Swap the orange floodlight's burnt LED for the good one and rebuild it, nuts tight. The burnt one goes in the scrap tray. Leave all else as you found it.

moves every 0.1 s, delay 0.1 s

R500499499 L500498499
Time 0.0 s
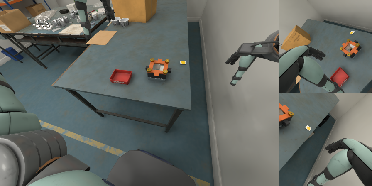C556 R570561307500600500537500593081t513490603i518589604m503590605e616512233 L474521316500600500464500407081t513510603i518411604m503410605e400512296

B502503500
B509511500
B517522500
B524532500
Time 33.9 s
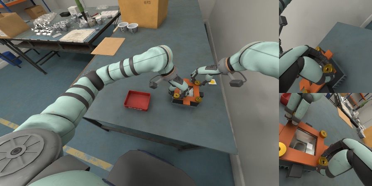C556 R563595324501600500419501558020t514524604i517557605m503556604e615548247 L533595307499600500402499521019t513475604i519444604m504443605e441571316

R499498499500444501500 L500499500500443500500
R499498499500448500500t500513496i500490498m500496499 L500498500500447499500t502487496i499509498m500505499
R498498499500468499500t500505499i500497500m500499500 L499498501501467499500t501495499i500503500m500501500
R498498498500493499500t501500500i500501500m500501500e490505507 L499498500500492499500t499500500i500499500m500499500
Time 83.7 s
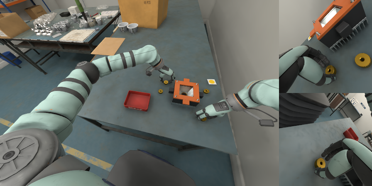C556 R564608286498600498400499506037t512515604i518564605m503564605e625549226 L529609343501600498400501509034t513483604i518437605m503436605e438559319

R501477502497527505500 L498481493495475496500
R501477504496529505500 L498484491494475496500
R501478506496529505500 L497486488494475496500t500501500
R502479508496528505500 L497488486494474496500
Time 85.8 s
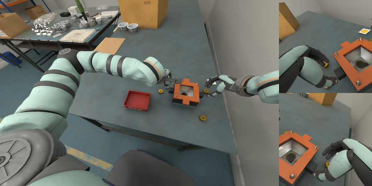C555 R569593311467594509525500597041t512512604i518566605m503566605e624536228 L527593322533594491474500403040t513487604i518435605m503434605e433548320

L499499500
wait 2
R499499499 L500499499
R498504499500501500500 L501504498
R496509499 L503509498500501500500
R495513499500501500500 L504513498
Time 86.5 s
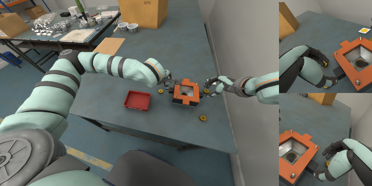C555 R568595311467594509526500597041t512512604i518566605m503566605e624538229 L528595322533594491474500404040t513487604i518435605m503434605e434550320

R495514499 L505515497
R495513499500501500500 L504513497501501500500
R496510500 L503510498
R497507499 L503508498
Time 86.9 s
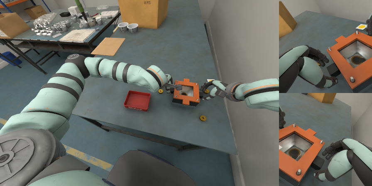C555 R566602311467594509527500596041t512512604i518566605m503566605e624542231 L530602321533594491473500404040t513487604i518435605m503434605e436555320

R497505499 L502506498
R498502499
R499500499
hold
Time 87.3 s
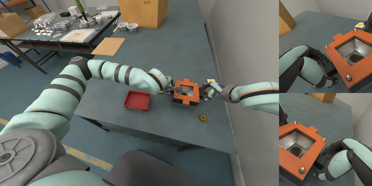C555 R566603311467594509527500596041t512512604i518566605m503566605e624543232 L530603321533594491473500404040t513487604i518435605m503434605e437556319

Rt500503500i500497500m500497500 Lt500497500i500502500m501502500
Rt500509500i500492500m500492500 Lt500492500i500508500m501508500
Rt500512500i500488500m500488500 Lt500488500i500511500m500512500
Rt500511500i500488500m500488500 Lt500489500i500511500m500512500
Rt500509500i500495500m500495500 Lt500498500i500501500m500501500
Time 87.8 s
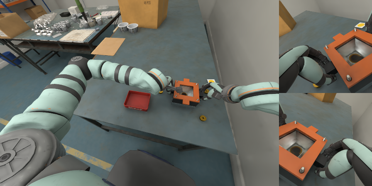C555 R566604311467594509527500596022t512522604i518556606m503556606e624544232 L530603321533594491473500404021t513478605i518444605m503444605e437556319

Rt501502499i499498499m501500499 Lt501490497i499505498m500501499
Rt502514495i499492496m501497497 Lt502479492i499512495m500504497
Rt503524490i499484494m501493496 Lt503473489i499517494m500508497
Rt503525490i499483494m500491497 Lt503476490m500508497
Rt503526490i499482494m500490497 Lt503475489i499519493m500511496
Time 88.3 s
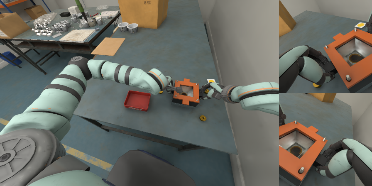C556 R566604311467594509527500596018t513524604i517555605m503555605e624544232 L530604321533594491473500404018t513475604i517444605m503444605e437556319

Ri500481493
hold
Rt503526489i500482493 Lm501510497
R499497499
R499493499 L499493499
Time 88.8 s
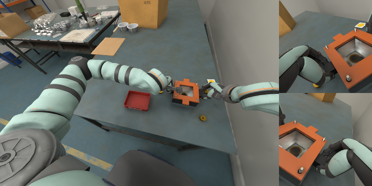C556 R566604311467594509528500596018t513524604i519554605m503555605e623544232 L530603321533594491473500404018t512476604i517445605m503445605e436556319

R499488499 L499488499e501490502
R499486499 L499486499
R499486499 L499486499
R499485499 L499486499
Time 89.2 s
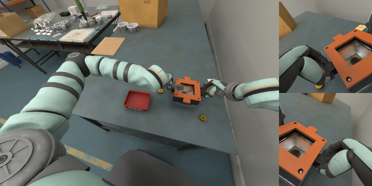C556 R566599311467594509528500596018t513524604i519554605m503555605e624541231 L530598321533594491473500404018t512476604i517445605m503445605e436552320

R499484499 L499485499
R499481499 L499481499
R500477500e498486500 L500477500
R502473506 L502472506
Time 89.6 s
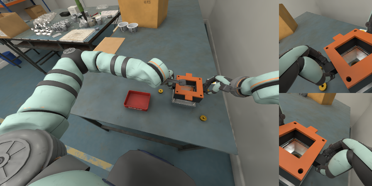C556 R566591311467594509528500596018t513524604i519554605m503555605e623536230 L530591321533594491473500404018t512476604i517445605m503445605e436547320

R505471514 L505471515
R510480525 L510480526
R513490535 L513490535
R515496539 L515496539
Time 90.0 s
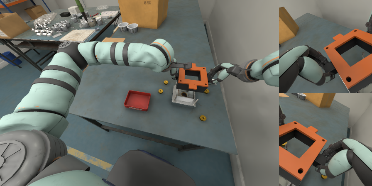C555 R569583320467594509528500596018t513524604i519554605m503555605e622533233 L534583330533594491473500404018t512476604i517445605m503445605e438543321

R515498539 L515498539
R514501538 L514501537
R514505536 L514505536
R513513533 L513514534
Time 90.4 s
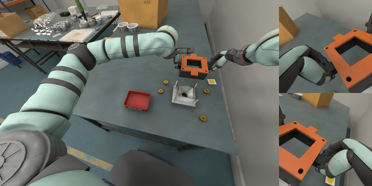C556 R577585339467594509527501596018t513524604i519554605m503555605e616537245 L541584350533594490472499404018t512476604i516445605m503445605e446547320

R511521530 L511522530
R509530524 L509529523
R506535516e486523517 L506535516
R503535509e489521512 L503535509
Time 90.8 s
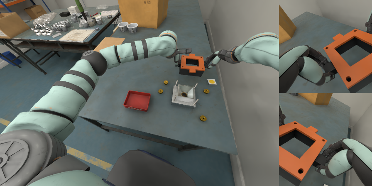C556 R581595350467594509527501596018t513524604i519554605m503555605e611544251 L545595360533594490472500404018t512476604i516445605m503445605e452552319

R501532503 L501532503
R500525500 L500525500
R499516499 L499515499500500500500t502474490i501517494m500509496
R498507498 L499507498
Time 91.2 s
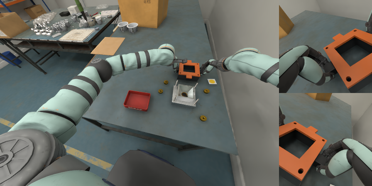C556 R582609352467594509527500596018t513524604i519554605m503555605e608552254 L546609362533594490473500404018t512476604i517445605m503445605e454561318

hold
R499498498
hold
R499499499t501520493i498486496m500493498 L499499498t501480493i499513496m501507497
Rt500507498i499495499m500498499 Lt500493498i499504499m500502499
Rt500499500i500501500m500501500 Lt500501500i500499500m500499500
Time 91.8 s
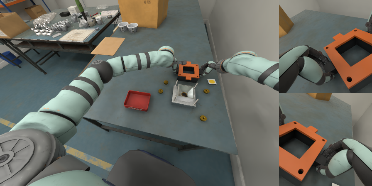C556 R582610352467594509528500596019t513523604i518555605m503555605e608553255 L546610362533594491473500404019t513476604i519445605m503444605e455561318

Rt500499500i501501500m500501500 Lt500501500i500499500
Rt500499500i501502500m500502500 L500499499500501500500t500502500i500499500m500498500
Rt500498500i500502500m500502500 Lt500502500i500498500m500498500
R499496498t500494500i500506500m500506500 L498496499t500507500i500494500m500494500
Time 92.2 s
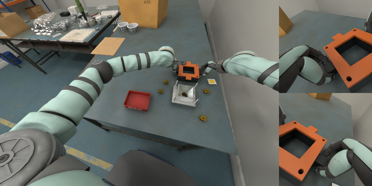C556 R582610352467594509527500596024t513521604i519557605m503557605e608553255 L546610362533594490472500404024t513479604i519443605m503442605e455562318

R502483497t500490500i499509500m500508500 L495484500t500510500i500490500m500492500e498490502
R505470496501499499500t500497500i499502500m500502500 L492471501501501500500t500503500i499496500m500498500
R500467490502491498500t500495500i499505500m500505500 L490468500502508501500t500505500i499494500m500495500
R492472485503482497500t500492500i500509500m500509500 L488472499504517502500t500509500i499491500m500491500
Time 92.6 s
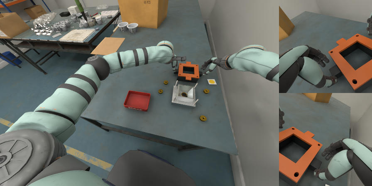C556 R583601350468594509522498598035t513515604i518563605m503563605e611548252 L544601363531594490467501406036t512485604i518435605m503437605e451556319

R484480482505476496500t500486500i500515500m500515500 L485481498505523502500t500515500i500485500m500485500
R478488479505474496500t500483500i500517500m500518500 L481488497505525503500t500516500i500485500m500484500
R476491477505473496500t500482499i500515499m500518500 L479491496505526503500
R475492477505473496500t500486499i500512499m500513500 L479492496506527503500i500496500
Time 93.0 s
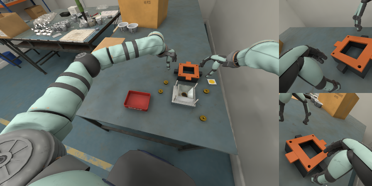C556 R575594342472596504483491598072t513497604i518582606m503582606e615549247 L536595362523596487435506425070t512501604i518419605m503420605e442554320

R475493477505473496500t500492499i500507499 L479492495506527503500
R475493477505472496500i500504499 L479492495505526503500
R475493477505472496500 L479493495505526504500
R475494477505473496500e498505502 L480494495506526504500
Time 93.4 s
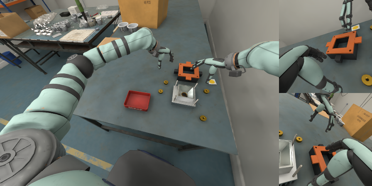C556 R565592332477597502444486582081t513489603i518588605m503589606e616552245 L526592360513598488410507457073t512504604i518418605m503418605e436555319

R475494477505473496500 L480493495506527503500
R475493477505473496500 L479492495506527503500
R475495477505473496500 L479492494506526503500
R476497478505474496500 L479493494506525504500
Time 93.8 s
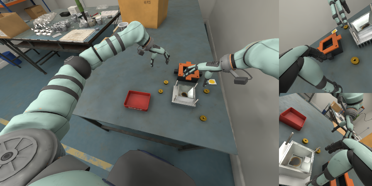C556 R554590322484599502416485551081t513489603i518587605m503589606e615553246 L517589358506600494400505497073t512504604i518418605m503418605e433555319

R480502481504477496500 L481494495505525504500
R486506486503482497500 L484494496504522503500
R493505493502489499500 L490496496503513502500
R498500497
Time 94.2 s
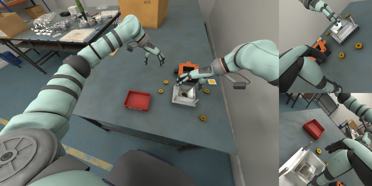C556 R548592316487599504404487526081t513489603i518587605m503589606e613556248 L510588357501600500404501527073t512504604i518418605m503418605e433554319

hold
L500498499
L500498499
Rt500498499i500506498m500502499
Rt500491496i500513494m500508496
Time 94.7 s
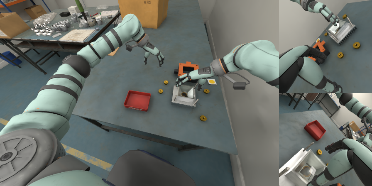C556 R548592316487599503404487525081t513489603i518588605m503590605e613556248 L510588357500600500404500528073t512504604i518418605m503418605e433554319

Rt498485491i500519489m500515491
Rt500483488i500519486m500517488
Rt500487489m501514489
Rt501493493
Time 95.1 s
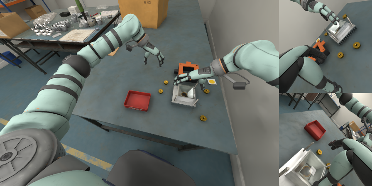C556 R548592316487599503404486526081t512474594i518606595m503605596e613556248 L510588357500600500404500528073t512504604i518418605m503418605e433554319

hold
Rm500502499
R500500499t500502503i500497503m500497503
R500507499500501499500t500508507i500491507m500492507
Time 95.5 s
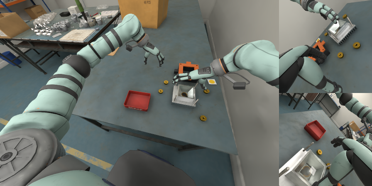C556 R548592316487599503404487526081t513469589i518610589m504610591e613556248 L510588357500600500404500528073t512504604i518418605m503418605e433554319

R501514499500502499500t500511509i500488509m500488509
R501518499500502500500t500510507i500487509m500487509
R501518499i500489507
R501515499500501500500t500504502i500495503m500494503
